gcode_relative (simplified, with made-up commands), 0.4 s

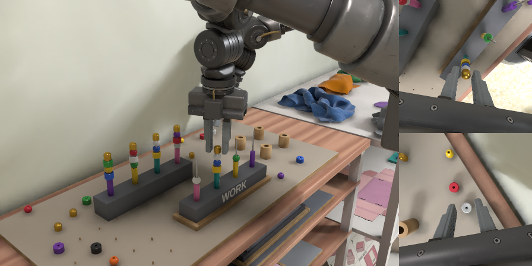R 676 -27 56, 15 40 -91, 94 -35 0, 33. L 421 276 151, 0 0 -100, -91 -41 0, 23. Base. Camera -70 906 521, 60 -70 -39, -76 -65 0

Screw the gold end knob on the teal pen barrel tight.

T2 G91 G1 X-0.4 Y0.0 Z-0.3 A0.0 B0.1 C-10.4 S9.2
